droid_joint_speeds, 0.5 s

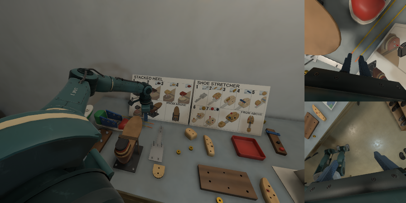R joints 28 128 -10 120 130 -91 18, 268 -399 400, 0 0 -100, 0 -100 0, 110. L joints 89 63 -115 73 98 -66 146, 481 475 73, -1 0 -100, 68 73 0, 22. Torso joints 439. Base. Head 43 34. Camera 94 60 585, 60 56 -56, 68 -73 0

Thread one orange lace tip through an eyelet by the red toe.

[0.00, 0.00, 0.00, 0.00, 0.00, 0.00, 0.00, 0.00, -0.21, -0.11, 0.02, -0.12, 0.01, 0.18, -0.01, 0.80, 0.000, 0.000, 0.000, 0.000, 0.00, 0.00]
